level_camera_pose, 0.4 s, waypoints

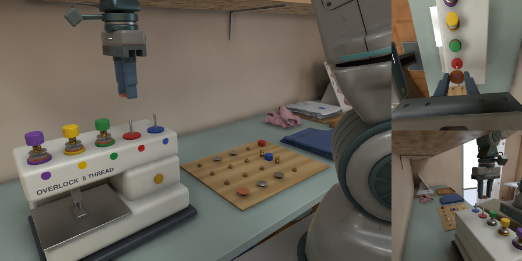R -148 108 559, -1 100 0, -62 0 79, 32. Base. Camera 418, -1 34 94, 100 2 0
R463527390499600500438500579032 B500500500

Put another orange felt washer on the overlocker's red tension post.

R463535390499600500438500579024
